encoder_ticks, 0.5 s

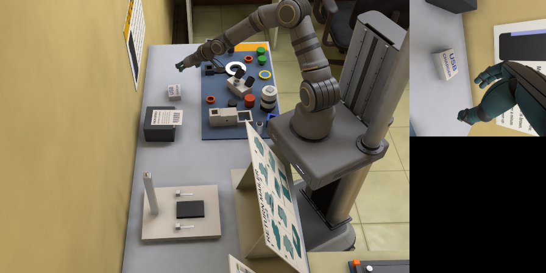R joints 96 39 33 104 -16 -3 -62, 293 -496 122, -12 -56 -82, 98 -20 0, 55, tips 13 6 105, 18 73 106, 3 73 105. Torso joints 574. Base. Camera 792 702 1225, -27 -59 -76, -89 45 -3
3142,2494,2429,3228,1868,2013,1344,55,13,6,105,18,73,106,3,73,105,574,0,0,2048

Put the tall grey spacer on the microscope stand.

3085,2545,2236,3084,1924,1996,1383,55,13,5,105,18,73,105,3,73,105,574,0,0,2048
